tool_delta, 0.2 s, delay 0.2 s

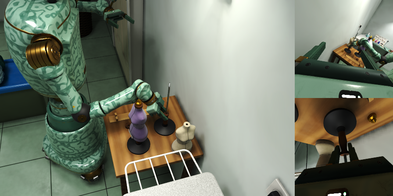R 116 999 800, 61 78 -11, 18 0 98, 26. L -110 780 1289, 70 7 -71, -70 -16 -70, 110. Base. Camera 1093, 2 74 68, 100 -3 0

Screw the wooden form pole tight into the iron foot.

R504500505500500500474 L500500500500500500500 B500500500
